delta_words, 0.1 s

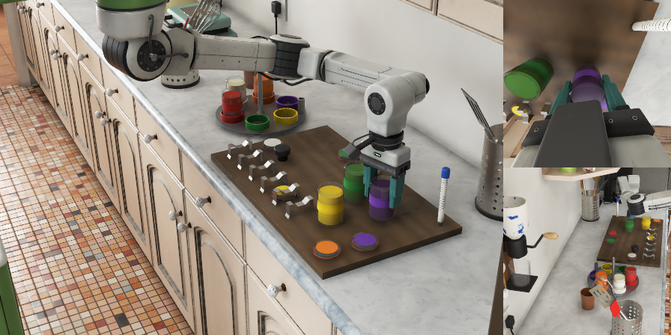R 250 847 1375, 0 100 0, 67 0 -74, 56. Base. Camera 1824, -2 49 87, 100 3 0

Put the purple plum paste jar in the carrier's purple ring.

R left 3 up 47 away 9 cw 2 close 10 B500500500
